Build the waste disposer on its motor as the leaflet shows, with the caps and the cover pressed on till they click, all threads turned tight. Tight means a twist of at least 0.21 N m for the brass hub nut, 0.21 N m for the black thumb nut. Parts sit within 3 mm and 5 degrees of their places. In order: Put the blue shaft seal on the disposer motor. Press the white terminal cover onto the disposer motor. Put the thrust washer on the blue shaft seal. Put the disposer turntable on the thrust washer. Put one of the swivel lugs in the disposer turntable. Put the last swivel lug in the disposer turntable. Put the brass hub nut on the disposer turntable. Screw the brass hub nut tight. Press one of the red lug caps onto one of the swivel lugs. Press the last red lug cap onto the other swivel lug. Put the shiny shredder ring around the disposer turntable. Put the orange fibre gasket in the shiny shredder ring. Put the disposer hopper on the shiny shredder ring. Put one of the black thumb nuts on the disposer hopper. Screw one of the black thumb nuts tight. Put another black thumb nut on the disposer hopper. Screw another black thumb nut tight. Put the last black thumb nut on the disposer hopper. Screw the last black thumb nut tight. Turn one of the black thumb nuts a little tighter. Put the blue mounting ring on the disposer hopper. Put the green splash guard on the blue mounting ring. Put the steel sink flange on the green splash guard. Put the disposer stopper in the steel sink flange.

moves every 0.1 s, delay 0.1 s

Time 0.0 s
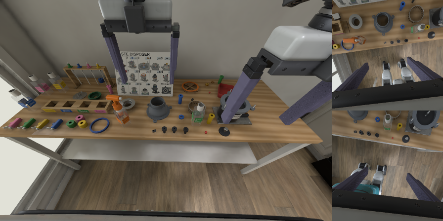C548 R556550290500600500600500497128e623494258 L491544323500600500600500497128e425487288 E501548

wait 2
L500501499499500499500
L500502498498500497500
L499502497497500495500e489511504
L498502497495499493500
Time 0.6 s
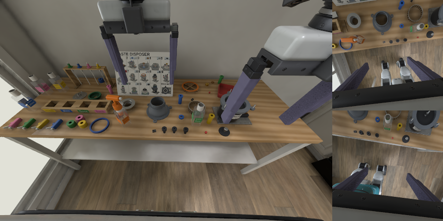C548 R556550290500600500600500497128e623494258 L491545322503600498600497497128e424488288 E501548

L496503496494499491500e481520506
L495503496494498489500e476525506
L492503496493497488500e473528504
L489502496492497487500e471530501
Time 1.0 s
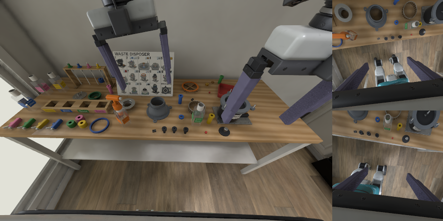C548 R556549290500600500600500497128e623494258 L489546321518598489598482501128e416496290 E501548

L485503497492496486500e469533498
L480503498493494486500e466537494
L474502499493492485500e465538489
L469503499493491486500e464540483
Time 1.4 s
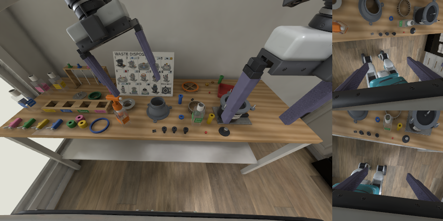C548 R556550290500600500600500497128e623494258 L481547319539590481592462511128e401511289 E501548

L464504500494489487500e464539476
L458506499495487488500e465534470
L453507497495486490500e466531464
Re500499500 L449507494496485493500e469526458
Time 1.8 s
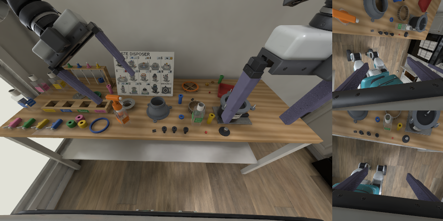C548 R556549290500600500600500497128e623494258 L464549319560578483578446531128e385528279 E501548

L446507491497484496500e472520453
L445507488498483498500e475511449
L445506484498483501500e480503449
L446504480498484505500e485495449
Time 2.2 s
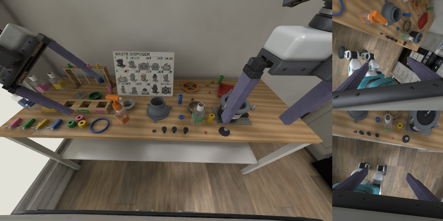C548 R556550290500600500600500497128e623494258 L440552315568574497564443552128e372537257 E501548

L447503478496483509500e488485451
L448504477493481512500e493478454
L449503476491480513500e498476458
L452501474490480514500e501473460
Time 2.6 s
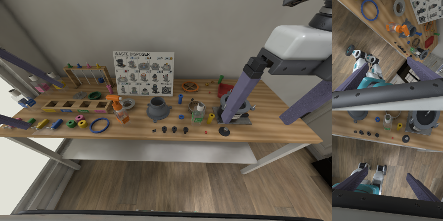C548 R556550290500600500600500497128e623495258 L416554305555583509554456572128e366531235 E501548

L456498473490481514500e505468465
L461494473491482514500e508468469
L466491475492484514500e510469474
L471490476493485514500e512469477
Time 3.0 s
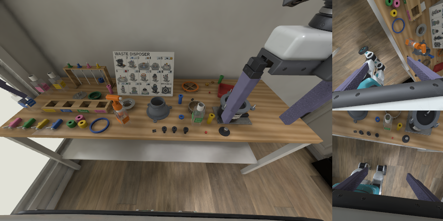C548 R556549290500600500600500497128e623494258 L397551293534594510536477590128e368517218 E501548

L475489478493486513500e513471481
L478488480494487512500e513474484
L480489481495487510500e513477487
L483491483495488509500e513479489
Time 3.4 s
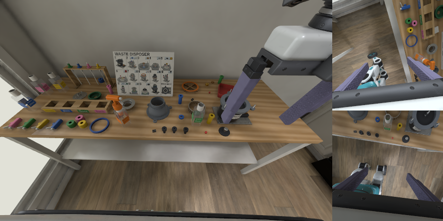C548 R556550290500600500600500497128e623494258 L386547284513599506519492598128e374504209 E501548

L486492486496490508500e511483492
L490493489497492506500e509487494
L493494491498494504500e507490495
L495496494498496503500e505493498
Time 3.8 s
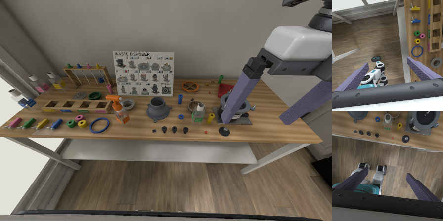C548 R556550290500600500600500497128e623494258 L381543278502600501505499600128e379497205 E501548

Le502496500
hold
L500500500
hold
hold
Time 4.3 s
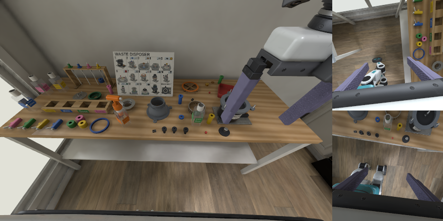C548 R556550290500600500600500497128e623494258 L380543277500600500502500600128e380495204 E501548

B503500500
B514500500
B529500500
B542500499
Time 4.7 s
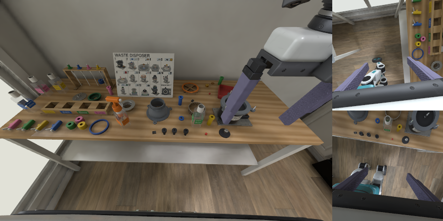C548 R556550291500600500600500497128e623495257 L380542277500600500502499600128e380495204 E501548

B551500499
B554500499
B552500500
B544500500
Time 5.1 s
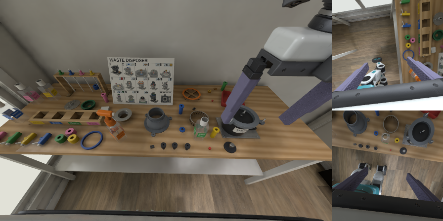C548 R556550290500600500600500497128e623494255 L380543277500600500502500600128e380495201 E501548

B531500500
B515500499
B503500498
B498500493
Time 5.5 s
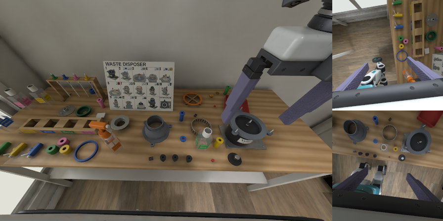C548 R556550290500600499600500497128e623494258 L380543277500600499502501600128e380495204 E501548

B498500487
B500500479
B501500473
L501500501 B501500466
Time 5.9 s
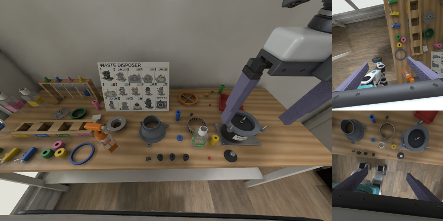C548 R556550290500600500600500497128e622494259 L380543277500600500502500600128e380495203 E501548

B500500460
R501500500 B500500455
B500500449
B500500444
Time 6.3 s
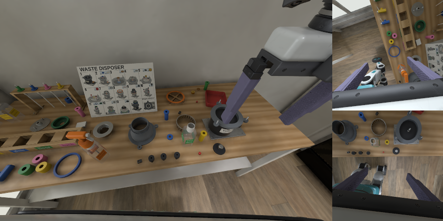C548 R556550290500600500600500497128e622494260 L380543277500600500502500600128e380495202 E501548

B500500439
R500500499 B500500435
L500500501 B500500431
B500500427
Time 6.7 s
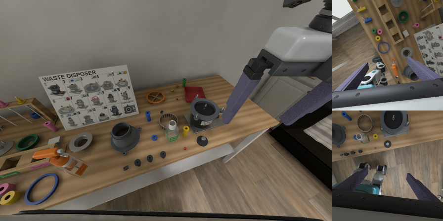C548 R556550290500600500600500497128e622495261 L380543277500600500502500600128e380495201 E501548

B500500424
B500500422
B500500420
B500500418
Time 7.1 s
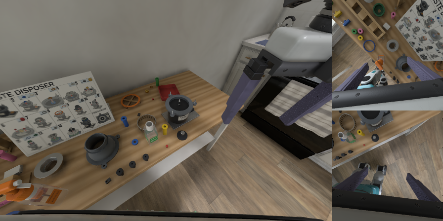C548 R556550290500600500600500497128e623495258 L380543277500600500502500600128e380495205 E501548

B500500418
B500500418
B500500418
B500500418
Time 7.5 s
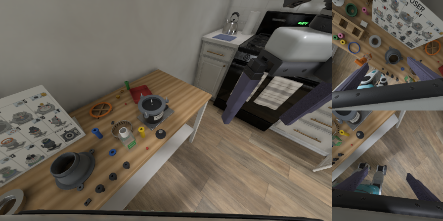C548 R556550290500600500600500497128e622495262 L380543277500600500502500600128e380495201 E501548

B500500420
B500500422
B500500425
B500500428
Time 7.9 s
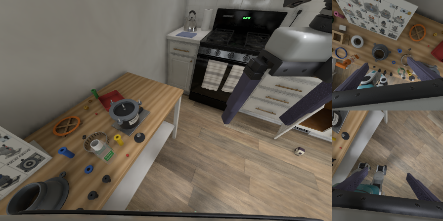C548 R556550290500600500600500497128e622495261 L380543277500600500502500600128e380495201 E501548

B500500432
B500500435
B500500440
B500500445
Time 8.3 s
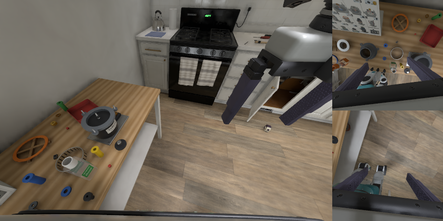C548 R556550290500600500600500497128e622495261 L380543277500600500502500600128e380495202 E501548

B500500450
L500500499 B500500455
B500500461
B500500468
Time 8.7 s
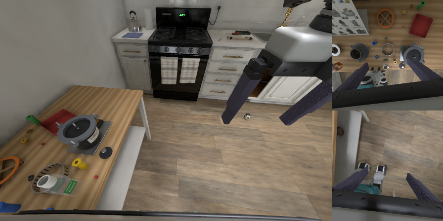C548 R556550290500600500600500497128e623495258 L380543277500600500502500600128e380495205 E501548

B500500474
L499500500 B500500481
B500500487
R499500501 L499500499
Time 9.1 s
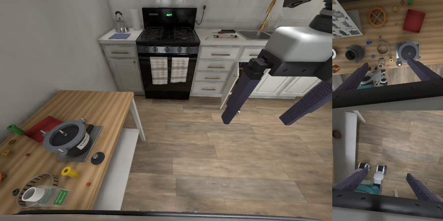C548 R556550290500600500600500497128e623495258 L380543277500600500502500600128e380495204 E501548

B496500499
B487500500
B475500500
B463500500
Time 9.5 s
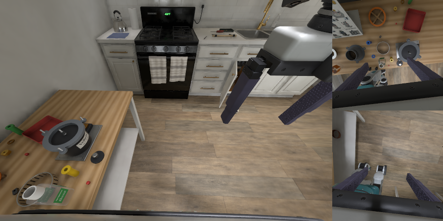C548 R556550290500600499600500497128e623494259 L380543277500600499502501600128e380495205 E501548

B454500500
B447500500
B441500500
B437500499
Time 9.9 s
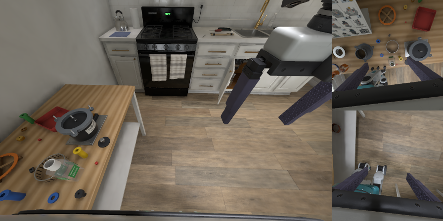C548 R556550290500600500600500497128e623494261 L380543277500600500502500600128e380495207 E501548

B436500499
B438500500
B442500500
B447500500
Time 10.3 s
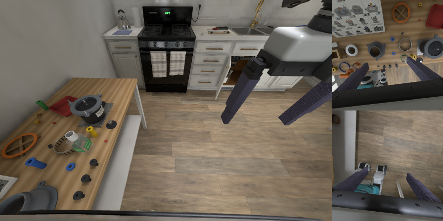C548 R556550290500600500600500497128e623494262 L380543277500600500502500600128e380495208 E501548

B455500500
B464500500
B475500500
B486500500
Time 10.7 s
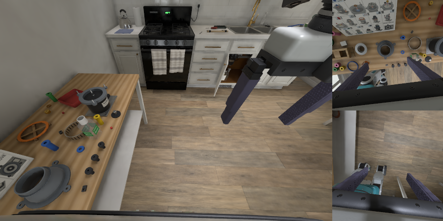C548 R556550291500600500600500497128e623495260 L380543277500600500502500600128e380495206 E501548

hold
hold
hold
hold
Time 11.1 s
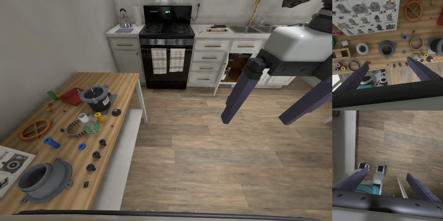C548 R556550290500600500600500497128e623494258 L380543277500600500502500600128e380495204 E501548

hold
hold
hold
E507499
E528496
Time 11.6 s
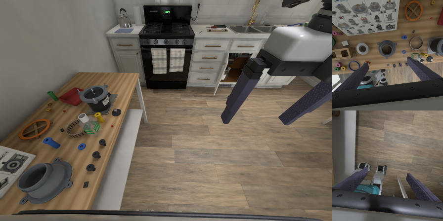C548 R556550290500600500600500497128e623494258 L380543277500600500503500600128e380495204 E501548

E560492
E593488
E615485
E620484
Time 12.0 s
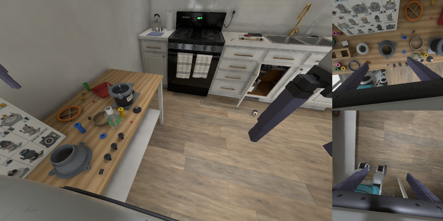C546 R570550273500600500595500470128e626495224 L397543308500600500530500595128e377496239 E517546

E608486
E580489
hold
hold
